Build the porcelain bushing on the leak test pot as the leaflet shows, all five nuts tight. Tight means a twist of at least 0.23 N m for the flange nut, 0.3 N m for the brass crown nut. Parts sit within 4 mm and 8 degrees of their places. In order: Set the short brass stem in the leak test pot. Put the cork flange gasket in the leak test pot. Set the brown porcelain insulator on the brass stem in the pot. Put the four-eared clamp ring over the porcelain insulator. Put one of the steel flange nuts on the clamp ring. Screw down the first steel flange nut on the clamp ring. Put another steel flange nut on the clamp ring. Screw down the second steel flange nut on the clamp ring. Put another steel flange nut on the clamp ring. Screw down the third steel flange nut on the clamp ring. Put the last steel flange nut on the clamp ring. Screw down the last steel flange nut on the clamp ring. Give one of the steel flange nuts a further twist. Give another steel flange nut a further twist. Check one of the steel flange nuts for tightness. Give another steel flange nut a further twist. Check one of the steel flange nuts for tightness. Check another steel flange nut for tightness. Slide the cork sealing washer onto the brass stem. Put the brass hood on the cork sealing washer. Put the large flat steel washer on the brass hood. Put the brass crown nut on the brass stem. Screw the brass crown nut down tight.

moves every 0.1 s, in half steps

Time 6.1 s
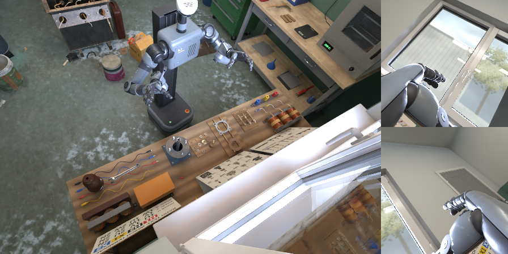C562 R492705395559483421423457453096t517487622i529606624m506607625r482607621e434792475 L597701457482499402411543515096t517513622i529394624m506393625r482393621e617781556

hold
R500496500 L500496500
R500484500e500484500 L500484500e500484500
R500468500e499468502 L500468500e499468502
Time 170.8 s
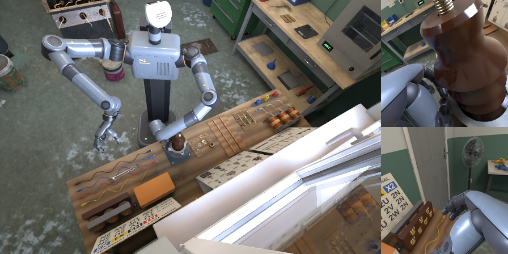C562 R428754348535577447416500445071t517502624i528591625m506591624r487540566e369677431 L512805389508599486424497435004t517469607i525442609m506455563r486458557e556715406

L502502501500532500500
L502502501500530500500
L503496500500518500500
L501492498
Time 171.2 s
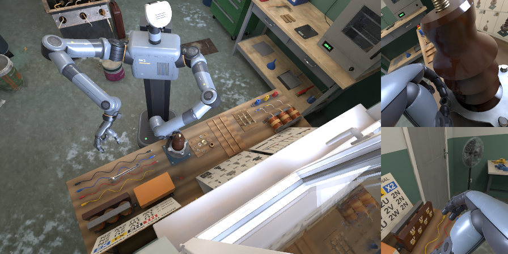C562 R428754348535577447416500445071t517502624i528591625m506591624r487540566e369677431 L513805389505599485413497451005t517469607i525442609m506455563r486458557e556713406

hold
L500496500500500500500
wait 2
L500500500
hold
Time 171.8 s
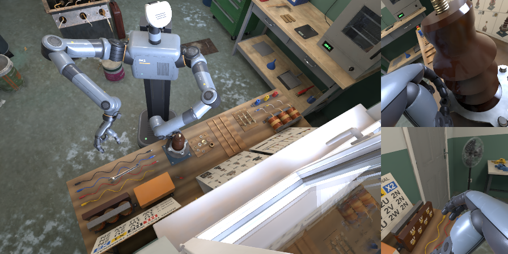C562 R428754348535577447416500445071t517502624i528591625m506591624r487540566e369677431 L513805389505599485413497451005t517469608i525442609m506455563r486458557e556713406

hold
hold
L500500500
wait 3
Lt501495498i500504498
Lt500499500i500501500
Lt500501500i500499500
Lt500502500i500499500
Lt500502500i500498500
Lt500503500i500498500
Lt500504500i500494500m500501502r500501502
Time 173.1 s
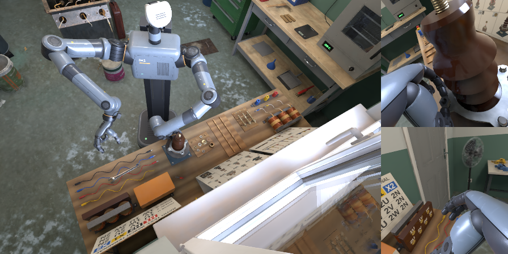C562 R428754348535577447416500445071t517502624i528591625m506591624r487540566e369677431 L513805389505599485413497451009t517472608i525439609m506455563r486458557e556713406

Lt500502500m500501507r500501505
Lt501500500m500502507r500501505
Lm500501507r500501506
Lt500499500m500500505r500501505
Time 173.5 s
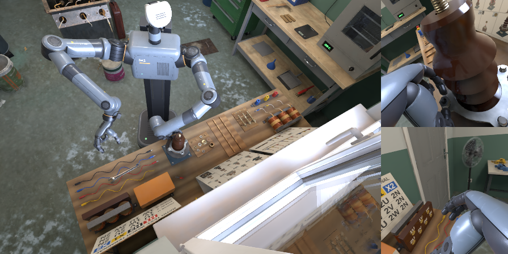C562 R428754348535577447416500445071t517502624i528591625m506591624r487540566e369677431 L513805389505599485413497451012t517474608i526434609m506457570r487459562e556713406

L500496500497496498500t500499500m500499504
L497492500496492495500r500500502
L496492499496490495500
L490496500496492495500m500500501r500500501
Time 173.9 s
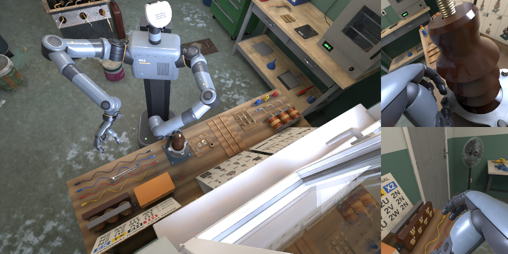C562 R428754348535577447416500445071t517502624i528591625m506591624r487540566e369677431 L512804389508598483415498447012t517473608i526434609m506456574r487460566e555713405

L474498506497496498500
L463498511498498499500
L482500505
L506500492i500505498
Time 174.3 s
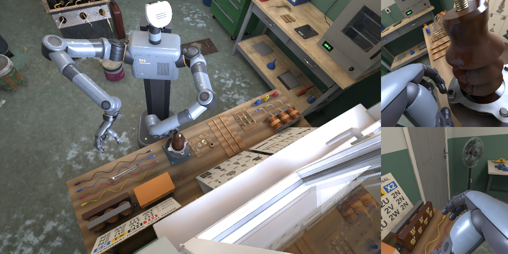C562 R428754348535577447416500445071t517502624i528591625m506591624r487540566e369677431 L508804390510598482416499445013t517473608i526431610m506456575r487460567e551714404

L518500478i500504498
L513500470i500505498
L500502468i500506498
L497502476
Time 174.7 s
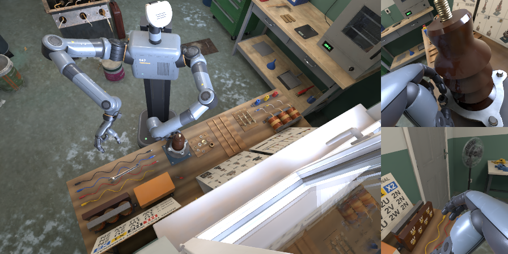C562 R429754348535577447416500445071t517502624i528591625m506591624r487540566e369677431 L511804386511598482416499445013t517473608i526431609m506456575r487460567e552714404

L527502497i499506498
L552502517i500504499
L532500520i500501500
L499500519i500498501
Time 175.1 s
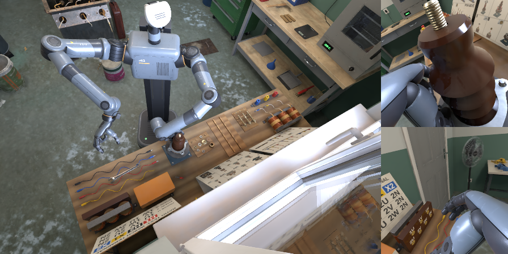C562 R428754348535577447416500445071t517502624i528591625m506591624r487540566e369677431 L516804387510598481416498445010t518473608i525438608m506456575r487460567e557712406

L482500522i500497501
L484502530i500497501
L497500537t495498499
L503500531t496498498
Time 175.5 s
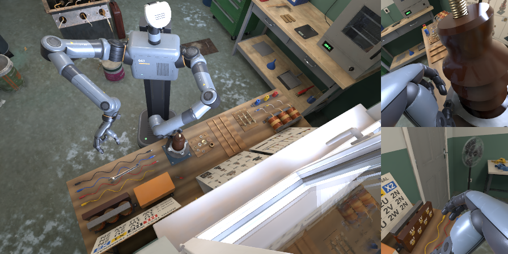C562 R427755347535577447416501445071t517502624i528591625m506591624r487540566e369677431 L513804391510598482416498445013t518475609i526435609m506456575r487460567e557713406

L477502506t498497498
L452502481t500499499
L468500476t501500500
L501500481
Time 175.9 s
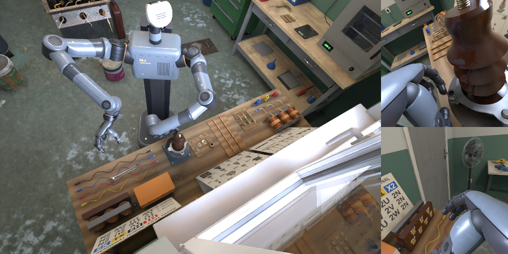C562 R428754348535577447416500445071t517502624i528591625m506591624r487540566e369677431 L508804391511598482416499445012t516473607i526432610m506456575r487460567e551715404

L516500477
L515500471i500504499
L503500468i500505498
L498502474i500505499
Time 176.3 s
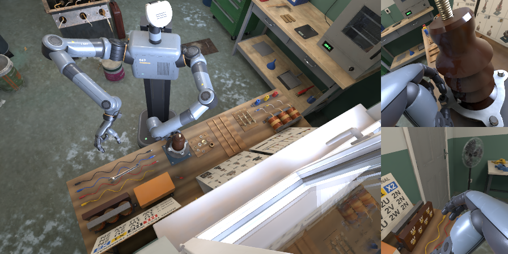C562 R429754348535577447416500445071t517502624i528591625m506591624r487540566e369677431 L511804386511598482416499445013t517473607i526431610m506456575r487460567e552714404

L525502496
L552500517i500504499
L533500523i500501500
L499500519i500499500
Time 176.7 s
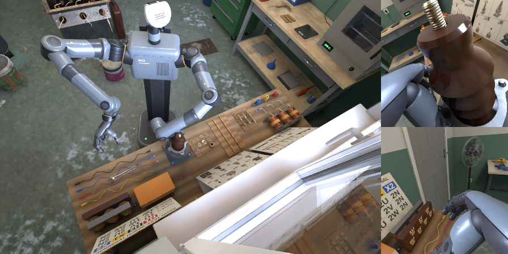C562 R428754348535577447416500445071t517502624i528591625m506591624r487540566e369677431 L516804387510598481416498445011t518474608i525437608m506456575r487460567e557712406

L484502523i500498501
L484502530
L494502537
L500502534t495497499i500499500
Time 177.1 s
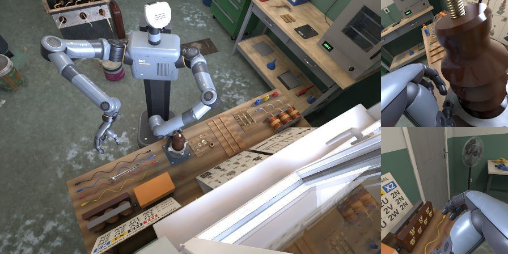C562 R427755347535577447416501445071t517502624i528591625m506591624r487540566e369677431 L513804391510598482416498445013t518475608i526435609m506456575r487460567e557713406

L477500508t497497499
L454500483t499498499
L470502477t501500500
L499502480
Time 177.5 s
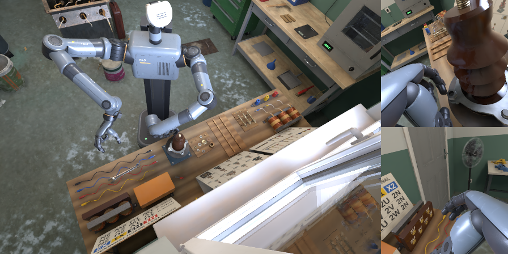C562 R429754348535577447416500445071t517502624i528591625m506591624r487540566e369677431 L508804391511598482416499445012t516472608i526432610m506456575r487460567e551715404

L513500478
L515498471i500504499
L505500469i499505498
L498502474i499505499
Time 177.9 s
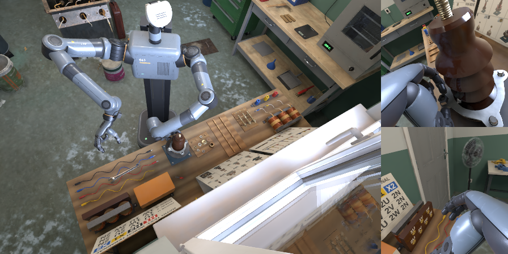C562 R429754348535577447416500445071t517502624i528591625m506591624r487540566e369677431 L511804386511598482416499445013t517473608i526431610m506456575r487460567e552714405

L525502496i499506498
L551502518
L533500523i500500499
L499498519i500498501
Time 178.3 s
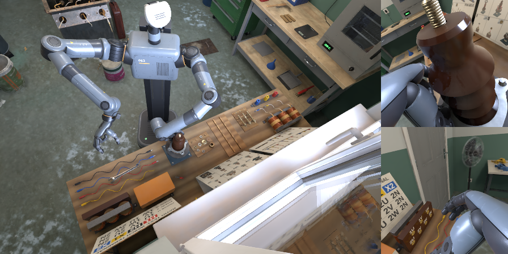C562 R428754347535577447416500445071t517502624i528591625m506591624r487540566e369677431 L516804387510598481416498445011t518474608i525437608m506456575r487460567e557713406

L484500523
L482500529
L494500537t495498498i500499500
L500500534t495497498
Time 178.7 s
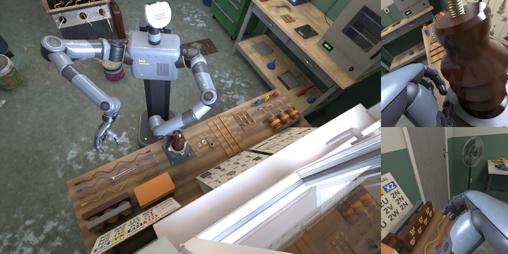C562 R427755347535577447416501445071t517502624i528591625m506591624r487540566e369677431 L513804391510598482416498445013t518475609i526435609m506456575r487460567e557713406

L477502508t497497498
R507498500 L454502483t500498498
R501502496 L468500476t501500500
L499500480
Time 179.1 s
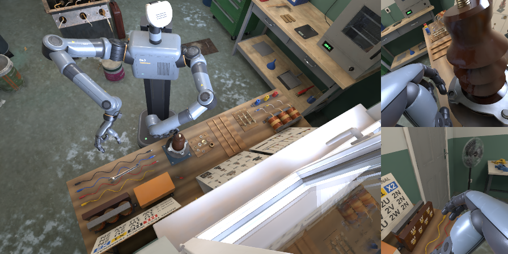C562 R429754348535577447416500445071t517502624i528591625m506591624r487540566e369677431 L508804391511598482416499445011t516472607i526432609m506456575r487460567e551715404

L515500479t501501501
L515500471i500505499
R503500500 L503500468
L493502475i499505499
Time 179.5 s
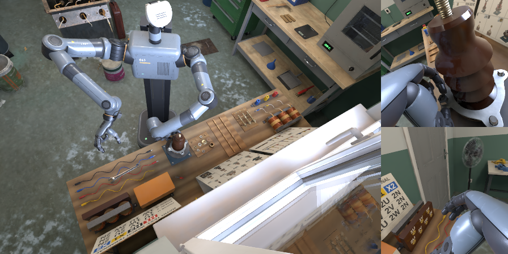C562 R429754348535577447416500445071t517502624i528591625m506591624r487540566e369677431 L511804386511598482417499445013t517473608i526432610m506456575r487460567e552714405

L502502504
L514500529i499505499
L513500531
Li500501499
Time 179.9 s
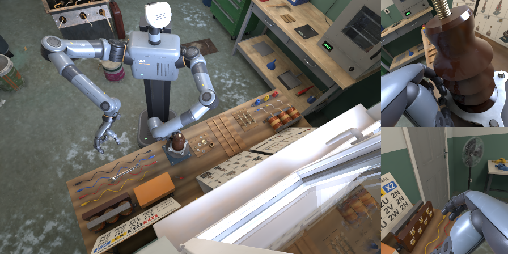C562 R428755347535577447416500445071t517502624i528591625m506591624r487540566e369677431 L512804388510598482416499446010t517473608i525437609m506456575r487460567e554714405

Li500500499
L499500502i500498500
L494502501i500497501
L477500508
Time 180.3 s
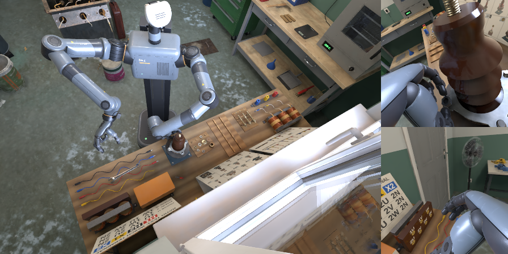C562 R428755347535577447416500445071t517502624i528591625m506591624r487540566e369677431 L512804389510598482416499445011t517473608i526436608m506456575r487460567e554714405

L467498516
L484498509
L507500493
L516500480
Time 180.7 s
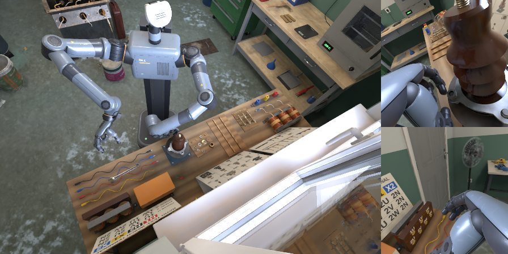C562 R428754348535577447416500445071t517502624i528591625m506591624r487540566e369677431 L508804391510598482416499445012t517473608i526434609m506456575r487460567e552715405

L516500470
L504502466i500503499
L501502474
L527502497i499505499
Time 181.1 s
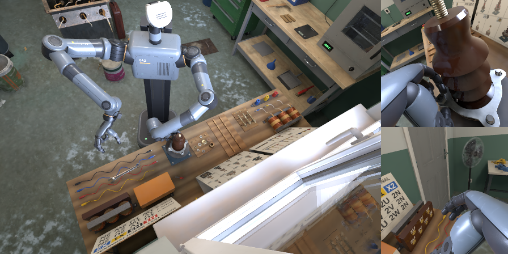C562 R429754347535577447416500445071t517502624i528591625m506591624r487540566e369677431 L511804385510598482416499445012t517473608i526432609m506456575r487460567e552714405

L551500518
L531500522i500501500
L497500518i500499500
L484500523t499497499
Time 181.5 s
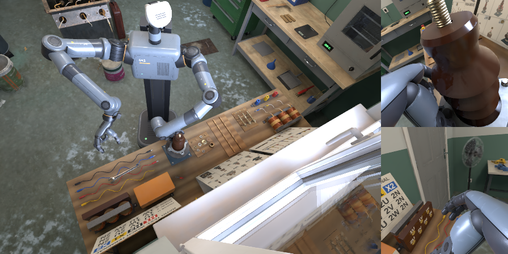C562 R428754347535577447416500445071t517502624i528591625m506591624r487540566e369677431 L516804388510598481416498445013t520475609i526436609m506456575r487460567e557713406

L486500531t497497498
L497500539t496496497i500499500
L502500533t496495497
L477502506
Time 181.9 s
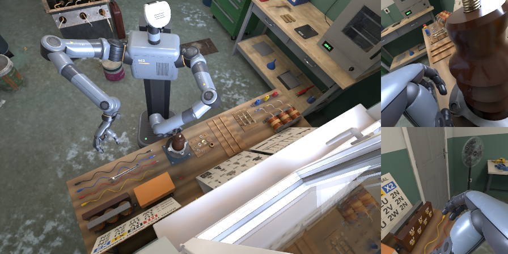C562 R427755348535577447416500445071t517502624i528591625m506591624r487540566e369677431 L514804394510598481416499445011t516473607i526434609m506456575r487460567e557714406

R507498500 L450502480t500499500
R499502497 L468500476t501501501
L501500481
L517500480
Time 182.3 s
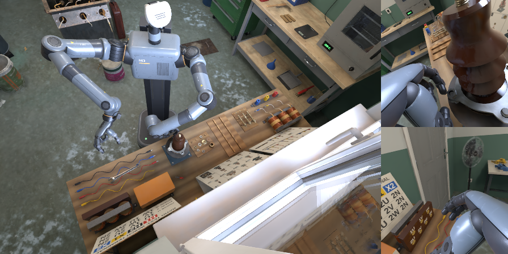C562 R428755347535577447416500445071t517502624i528591625m506591624r487540566e369677431 L508805391511598482416499445011t516472607i526433609m506456575r487460567e552715405

L518500471t501501500
L507500466i500504499
L501502474
L527502497
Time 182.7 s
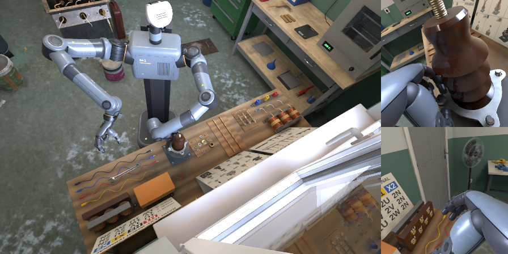C562 R429754348535577447416500445071t517502624i528591625m506591624r487540566e369677431 L511805385510598482416499445012t517473607i526433609m506456575r487460567e552715405

L551500518i500503499
L530500523i500501500
L498500520i500499500
L484500523
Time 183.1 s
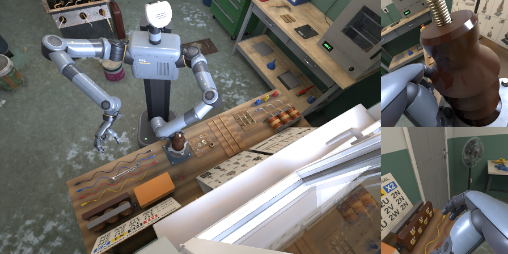C562 R429754348535577447416500445071t517502624i528591625m506591624r487540566e369677431 L516805388510598481416498445013t521475608i526436608m506456575r487460567e557713406

L484500533t496498499
L494500540t495497499
L499500536t494495498
L477500508t497495497
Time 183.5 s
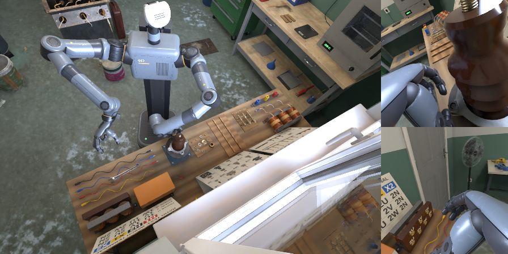C562 R427755348535577447416501445071t517502624i528591625m506591624r487540566e369677431 L514804394510598482416499445012t516474608i526435609m506456575r487460567e557714406

R507498500 L454502483t499498499
R499502494 L468502476t501501500
L499502480
L514500480t502501500
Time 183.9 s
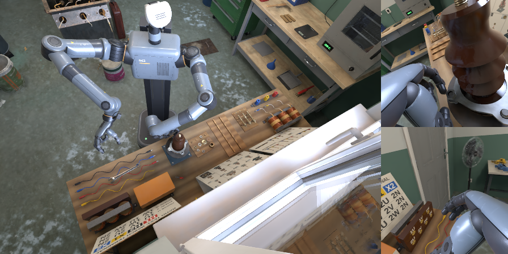C562 R428755347535577447416500445071t517502624i528591625m506591624r487540566e369677431 L509805390511598482416499445012t516473607i526432609m506456575r487460567e552715405

L514498476
L503498471i500504499
L501502474
L526502494i500505499
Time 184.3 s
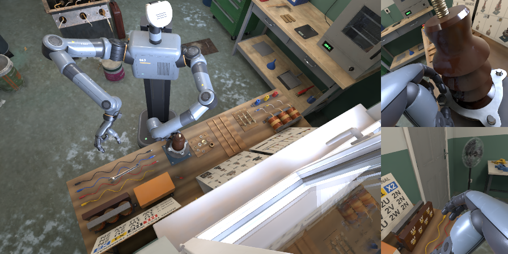C562 R429754348535577447416500445071t517502624i528591625m506591624r487540566e369677431 L511805385510598482416499445012t517473607i526432609m506456575r487460567e552715405

L550502515
L531500522i500501500
L498498520i500499501
L483500525i500498501
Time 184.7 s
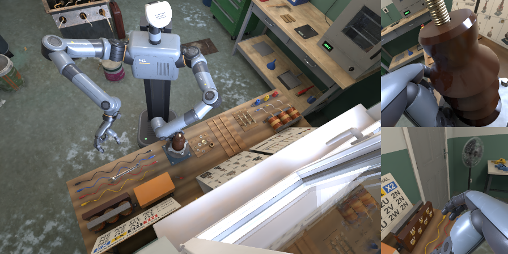C562 R428754347535577447416500445071t517502624i528591625m506591624r487540566e369677431 L516805388510598481416498445013t520475608i526436609m506456575r487460567e557713406

L484500533t496497499
L495500538i500499500
L502500533t495496498
R507496505 L478502507t498496498
